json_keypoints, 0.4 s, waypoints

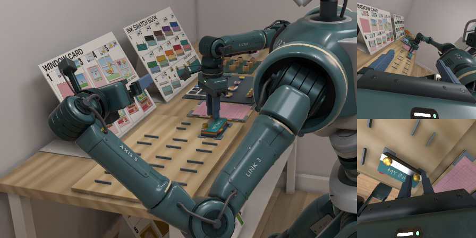R 384 -221 54, 0 0 -100, 72 -69 0, 26. L 390 317 311, 8 -99 -7, -94 -10 33, 110. Base. Camera -123 1216 652, 37 -85 -37, -92 -38 -5
{"right": {"points": [383.7, -221.0, 173.5, 367.1, -205.3, 53.5, 400.3, -237.2, 53.6]}, "left": {"points": [381.0, 436.2, 319.9, 329.3, 310.5, 332.6, 451.4, 323.2, 289.7]}, "base": [0.0, 0.0, 0.000]}

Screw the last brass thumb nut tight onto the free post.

{"right": {"points": [383.6, -221.7, 173.2, 361.2, -224.8, 53.2, 406.8, -218.9, 53.3]}, "left": {"points": [381.3, 435.1, 319.6, 329.6, 309.5, 332.4, 451.6, 322.2, 289.4]}, "base": [0.3, -0.1, 0.000]}
